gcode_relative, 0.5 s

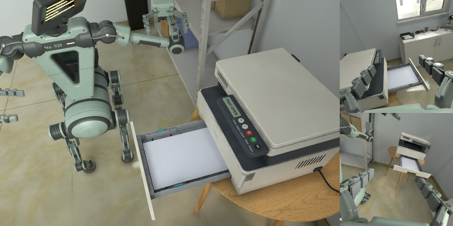R 478 -118 264, 3 95 -30, 100 -1 6, 116. L 433 422 412, 97 -13 -23, -12 -99 5, 116. Camera 1160 238 837, -65 16 -75, 27 96 -3

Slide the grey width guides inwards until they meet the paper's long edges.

T2 G91 G1 X42.1 Y-15.8 Z-69.5 A0.2 B4.3 C2.4 S51.6
